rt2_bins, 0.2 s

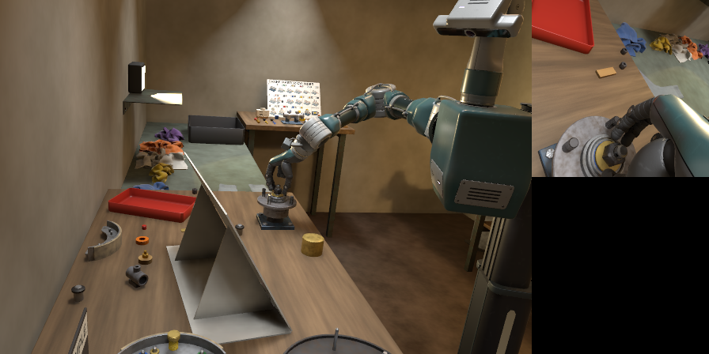R 496 -274 119, 0 0 -100, 83 -55 0, 33, tips 15 23 124, 23 71 125, 6 71 125, -10 40 66, -21 39 60. Base. Camera 342 1031 555, 14 -95 -29, -98 -17 8

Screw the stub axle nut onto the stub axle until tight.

0 128 128 128 128 129 203 166 128 128 128 128 128 128 128 128 128 128 128 128 128 128 128 128 128 128
